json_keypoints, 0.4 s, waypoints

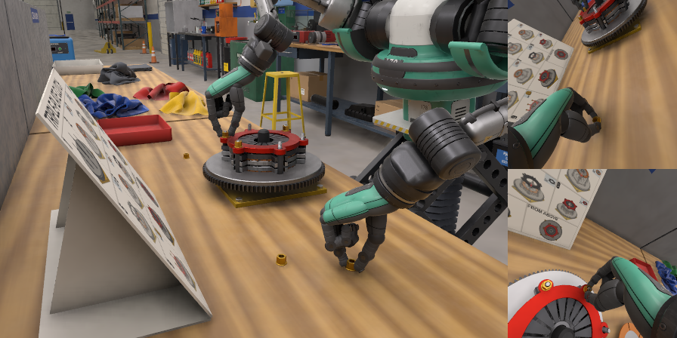R 518 -44 119, -1 0 -100, 91 -40 -1, 1, tips 14 35 124, 16 58 126, 6 44 67, -10 40 59, -21 40 54. L 468 364 15, 0 -1 -100, -52 86 -1, 1, tips 16 -35 124, 17 -58 125, 7 -45 63, -10 -43 56, -22 -42 51. Base. Camera 796 821 342, -35 -88 -32, -93 37 -1
{"right": {"points": [519.8, -44.3, 238.6, 508.7, -40.2, 118.7, 527.5, -48.6, 118.5], "thumb": [14.5, 35.3, 124.0], "index": [16.4, 57.9, 126.2], "middle": [6.3, 43.8, 66.6], "ring": [-9.9, 40.4, 59.0], "little": [-21.3, 39.6, 53.8]}, "left": {"points": [468.0, 364.9, 134.6, 462.4, 373.1, 14.6, 473.3, 354.9, 14.7], "thumb": [16.3, -35.1, 124.1], "index": [16.7, -57.7, 125.1], "middle": [6.6, -44.7, 62.7], "ring": [-10.4, -42.8, 56.2], "little": [-22.0, -41.6, 51.2]}, "base": [0.0, 0.0, 0.000]}

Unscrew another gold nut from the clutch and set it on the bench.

{"right": {"points": [519.8, -43.2, 239.8, 509.3, -46.1, 119.9, 528.2, -39.5, 119.8], "thumb": [15.9, 48.1, 119.9], "index": [18.8, 40.6, 119.9], "middle": [6.3, 44.4, 63.4], "ring": [-9.9, 41.1, 56.5], "little": [-21.3, 40.7, 52.2]}, "left": {"points": [467.7, 365.5, 134.1, 462.5, 373.1, 14.1, 472.8, 356.0, 14.2], "thumb": [17.7, -48.9, 119.3], "index": [18.5, -44.4, 120.1], "middle": [6.6, -44.8, 63.5], "ring": [-10.6, -43.0, 56.1], "little": [-21.6, -41.7, 51.2]}}
